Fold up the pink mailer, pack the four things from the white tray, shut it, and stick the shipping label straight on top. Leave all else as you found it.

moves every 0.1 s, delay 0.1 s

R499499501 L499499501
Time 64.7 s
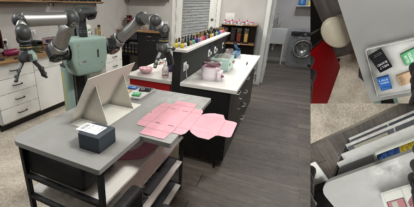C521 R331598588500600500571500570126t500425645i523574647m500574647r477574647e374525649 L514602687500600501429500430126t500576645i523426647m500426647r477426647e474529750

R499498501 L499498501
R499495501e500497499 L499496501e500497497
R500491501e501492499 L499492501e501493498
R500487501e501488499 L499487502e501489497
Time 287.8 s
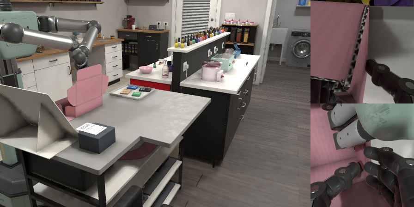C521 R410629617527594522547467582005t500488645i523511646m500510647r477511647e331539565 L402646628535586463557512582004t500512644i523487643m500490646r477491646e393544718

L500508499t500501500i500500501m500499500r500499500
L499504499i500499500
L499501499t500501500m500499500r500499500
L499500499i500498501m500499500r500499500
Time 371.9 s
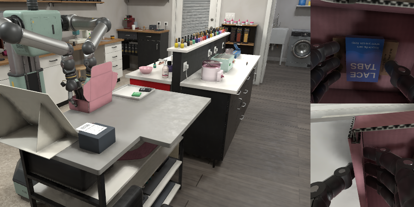C521 R388640596515599492545500589004t500487645i523509647m500508645r477509646e333536554 L404643626500600500543500590062t500541645i523461646m500461647r477462647e414536691

L499465508
L498459513
L500463524
L503477538e511483534
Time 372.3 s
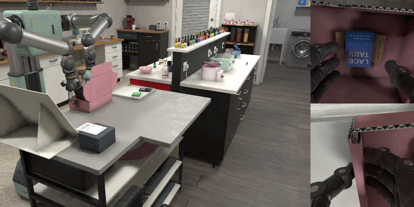C521 R388640596515599492545500589004t500487645i523509647m500508645r477509646e333536554 L404628632500600500543500590062t500541645i523461646m500461647r477462647e417527699

L508489548e512489542
L512497551e511495545
Rm500485493 L517499550
L522499546501499500500
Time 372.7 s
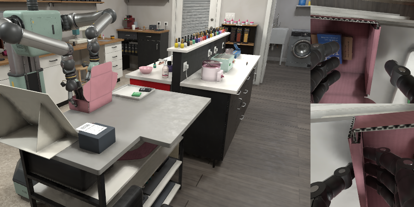C521 R388640596515599492545500589004t500487645i523509647m500508645r477509646e333536554 L408625650500600500543500590062t500541645i523461646m500461647r477462647e422523719

L529500538501497500500
L538499530500495500500
L544499525500493500500
L547499524500493500500e499498519
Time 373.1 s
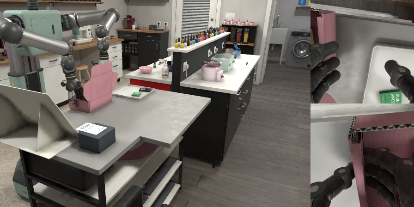C521 R388640596515599492545500589004t500487645i523509647m500508645r477509646e333536554 L425625667500600500537500593062t500541645i523461646m500461647r477462647e423524735

L546499523500493500500
L546498522500493499500
L546499523500494499500
L546499523500494500500
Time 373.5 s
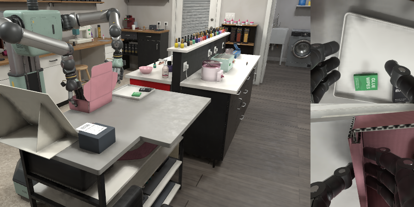C521 R388640596515599492545500589004t500487645i523509647m500508645r477509646e333536554 L443625675500600500528500596062t500541645i523461646m500461647r477462647e422524741

L546499524500493500500
L546499524500493499500
L545498523500493499500e501500490
L546498523500493499500e502502484
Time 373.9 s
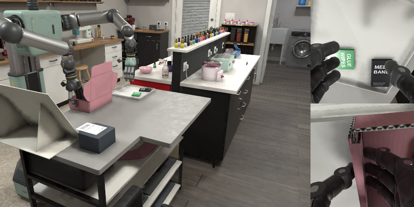C521 R388640597515599492545500589004t500487645i523509647m500508645r477509646e333536554 L463625686499600500519500598062t500541645i523461646m500461647r477462647e422525741

L535498517500495499500
L516499509
hold
hold
